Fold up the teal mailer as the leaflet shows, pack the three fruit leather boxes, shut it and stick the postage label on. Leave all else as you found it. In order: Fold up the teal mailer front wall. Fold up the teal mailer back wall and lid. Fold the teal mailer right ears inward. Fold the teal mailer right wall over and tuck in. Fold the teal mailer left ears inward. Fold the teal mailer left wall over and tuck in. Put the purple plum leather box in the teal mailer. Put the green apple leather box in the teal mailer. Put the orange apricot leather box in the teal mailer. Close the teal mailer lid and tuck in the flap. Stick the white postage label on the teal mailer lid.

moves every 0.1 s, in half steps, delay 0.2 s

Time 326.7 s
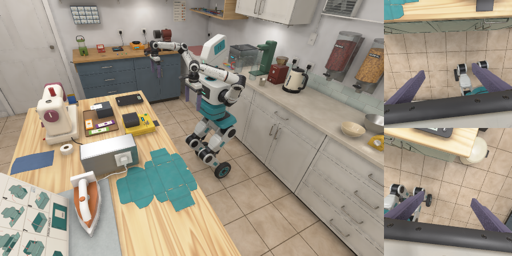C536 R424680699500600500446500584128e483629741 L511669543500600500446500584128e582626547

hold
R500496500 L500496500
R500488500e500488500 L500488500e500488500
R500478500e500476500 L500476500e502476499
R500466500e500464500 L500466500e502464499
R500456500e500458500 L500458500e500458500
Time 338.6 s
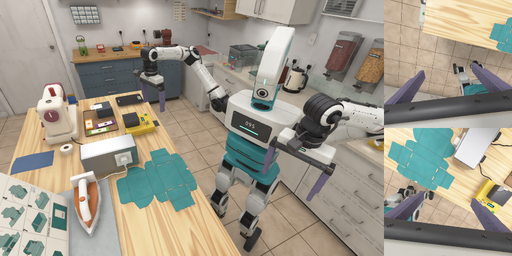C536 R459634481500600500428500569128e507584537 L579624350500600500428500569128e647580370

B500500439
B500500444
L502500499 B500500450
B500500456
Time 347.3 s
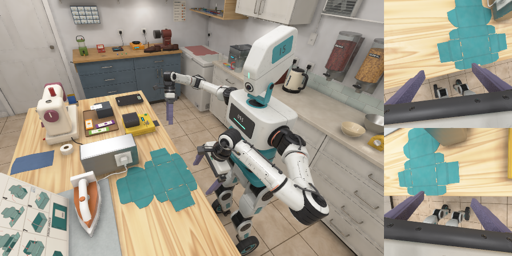C536 R477673495501591458478541588128e518643580 L522669389471595515462474589128e597631336

R526488429506490510500e458478453
R526488441506492510500e466474458
R524490449506494510500e475472464 Le502498499
R521492458505494508500e479470468
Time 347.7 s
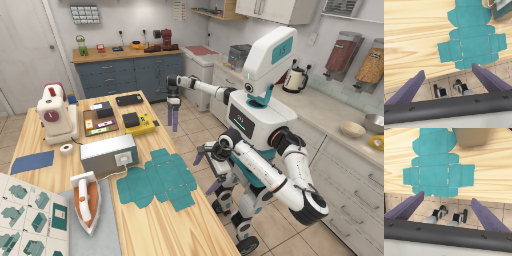C536 R483671478498593463469534589128e507640569 L522669389471594515462474589128e597631336

R517494468505494508500e485476476
R514494477504496507500e488482477
R509496485503498505500e492486484
R506498491502498503500e496488491
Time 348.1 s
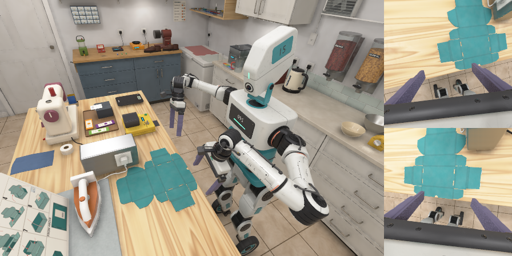C536 R487669469493594467463528589128e502633561 L522669389471594515462474589128e597631336

R504500495
hold
hold
R494518490503500501472 L501512509491516504460
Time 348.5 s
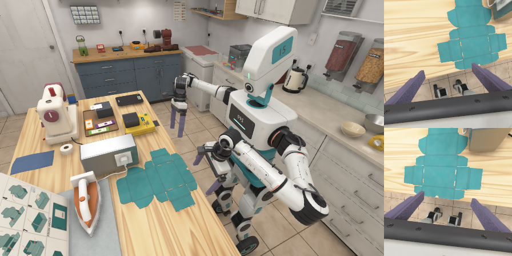C536 R488669468491595469462526589128e501631559 L522669389471594515462474589128e597631336

R483538478507498503500 L500526519481534507460
R471566462511498502500 L498540530472554511460
R462588448515496505500 L497550540464568514500
R459602440516496506500 L498556544459574514460e463508512
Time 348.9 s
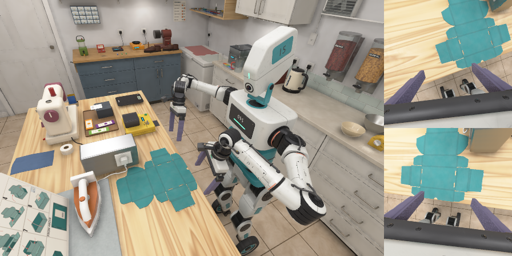C536 R486675464490596472461522589128e499632556 L522673392470595511479482596125e595632336

R458604439516496506500 L498556544459574514470e462504515
R458602442518496505500 L498554544460574516500
R460596445516496506500 L496554545460576516500
R469574456512496507500e493518431 L497554547459576514500
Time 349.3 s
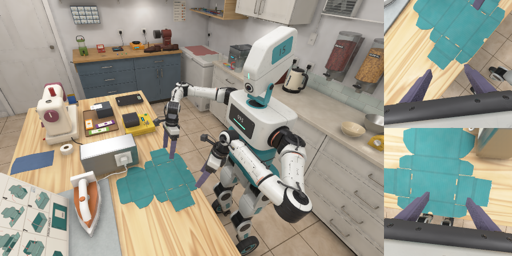C536 R477697451489598485458509590100e493638539 L521685402463593501534513593088e587634339

R480548472508498505500 L497550547462572515500
R490522488 L499540539470558512500
R497508495 L500528526478542507500
L500514514489522505500
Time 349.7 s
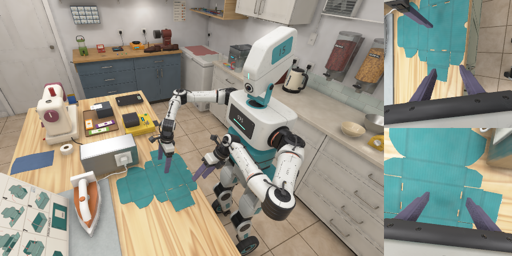C536 R471711443486599493456500590100e491643523 L520696412452588497573542553062e579638342

hold
hold
L499500498
hold
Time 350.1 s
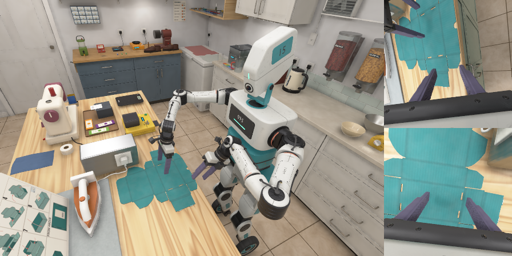C536 R471711443486599493456500590100e491643522 L520699415449586498579548539062e576640344

hold
R500516500
R500534500
R500536500
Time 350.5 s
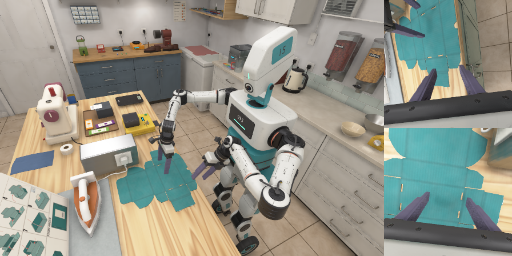C536 R471711443486599492456500590100e491643522 L520699414449586498579547540062e576640344

R500528500
R500516500
R502510499 L501502502
R510510489 L504510502
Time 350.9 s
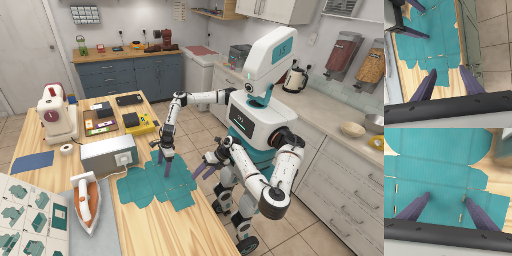C536 R471717443486599493456500590100e491647522 L520699414449586498579548540062e576640344

R520510475 L509518503
R531510466 L515522505500502500500
R533510462 L515524505
R535510461 L512524507
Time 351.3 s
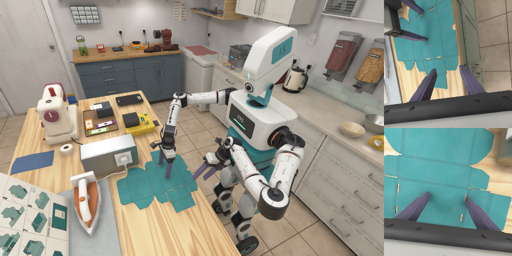C536 R473717440485599493456500590100e491647520 L522701415449586498579547539062e576641344

R535510461 L509520506
R535510461 L504512502
R536510460
R536510460e507502462 L500500500501500497500
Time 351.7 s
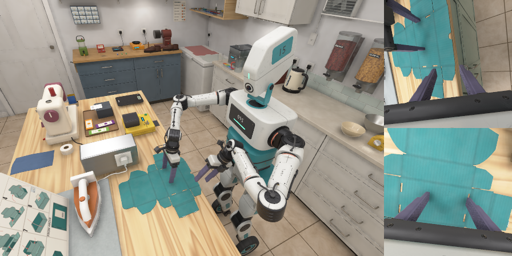C536 R480717432485599493456500590100e492648513 L524706417449586498579548539062e576644345

R535510461e507496462
R531510466e507502467
R528510470
R519510481
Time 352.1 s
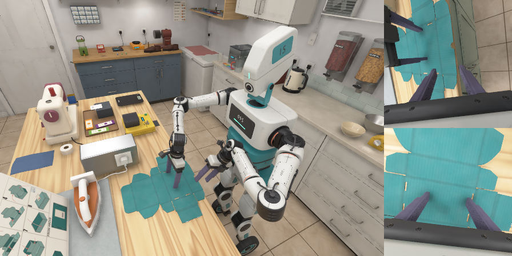C536 R486717425485599493456500590100e493647505 L524706417450587498579547539062e575644345

hold
hold
hold
hold
L499502498
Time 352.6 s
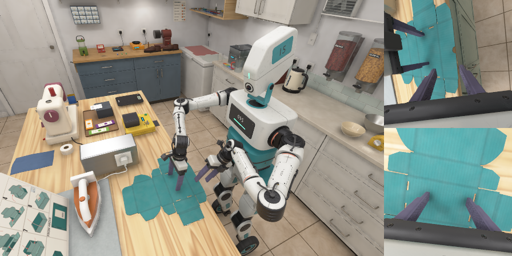C536 R488717422485599493456500590100e494647501 L524706417450587498579547539062e575644345

hold
L499502498
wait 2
R517510504500504500500
R524510508500508500500
R520510509501506497500
R512510507
